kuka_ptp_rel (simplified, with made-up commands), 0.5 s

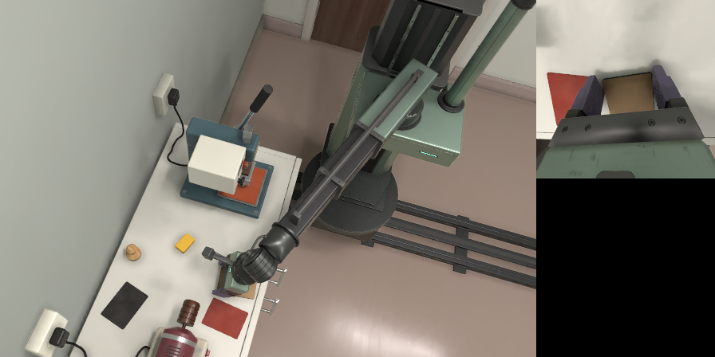R joints 23 164 164 -25 -77 -117, 732 -364 22, 6 -47 -88, -99 -13 0, 71. Torso joints 513. Base. Camera 1088 -268 1269, -48 -5 -87, -27 96 10

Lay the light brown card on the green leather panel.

GRIP(84.0)
